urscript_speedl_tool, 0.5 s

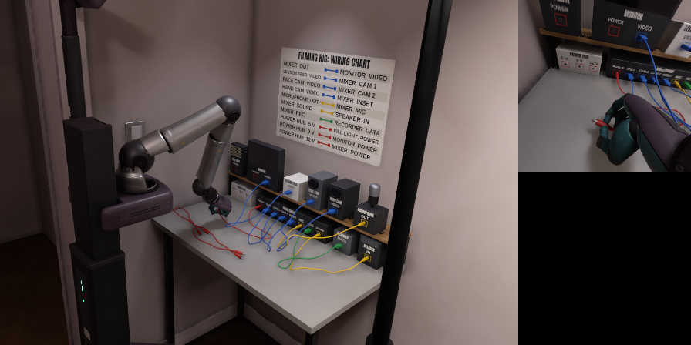R -138 825 1714, -19 91 37, 90 1 44, 0, tips 18 37 105, 19 56 107, 7 45 63, -10 42 57, -20 38 54. Base. Camera 858, 2 34 94, 100 -5 0

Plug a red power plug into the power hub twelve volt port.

speedl(in_tool([0.066, 0.037, 0.034, -0.53, 0.02, 1.32]), a=5)
rq_move(254)
set_thumb([0.000, 0.000, 0.000])
set_index([0.000, 0.000, 0.000])
set_middle([0.000, 0.000, 0.000])
set_ring([0.000, 0.000, 0.000])
set_little([0.000, 0.000, 0.000])
set_base([0.000, 0.000, 0.000])
